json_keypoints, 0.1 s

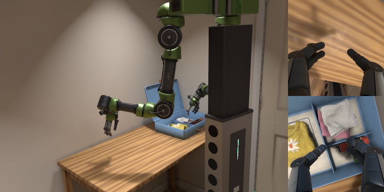R 533 -354 127, 40 -8 -91, 0 -100 9, 48, tips 0 -33 146, 12 32 147, -12 32 147. L 435 425 200, 19 -3 -98, 50 -86 12, 52, tips 0 35 145, 12 -34 146, -12 -34 146. Base. Camera -940 1065 782, 81 -53 -24, -56 -83 -5
{"right": {"points": [484.7, -344.2, 237.0, 532.6, -319.9, 124.4, 532.5, -387.6, 130.3], "thumb": [0.0, -32.8, 145.7], "index": [11.5, 32.4, 147.0], "middle": [-11.5, 32.2, 146.9]}, "left": {"points": [411.3, 428.5, 317.6, 452.5, 394.3, 204.3, 416.6, 456.4, 195.6], "thumb": [0.0, 35.5, 145.0], "index": [11.5, -34.1, 146.4], "middle": [-11.5, -33.7, 146.2]}, "base": [0.0, 0.0, 0.000]}

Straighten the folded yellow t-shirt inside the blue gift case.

{"right": {"points": [486.0, -333.4, 238.9, 534.5, -306.2, 126.6, 525.1, -377.6, 128.4], "thumb": [0.0, -35.8, 145.7], "index": [11.5, 34.4, 147.0], "middle": [-11.5, 34.2, 146.9]}, "left": {"points": [411.6, 428.5, 317.4, 453.0, 394.2, 204.1, 416.8, 456.7, 195.3], "thumb": [0.0, 35.0, 145.0], "middle": [-11.5, -34.1, 146.3]}, "base": [-0.1, 0.0, 0.000]}
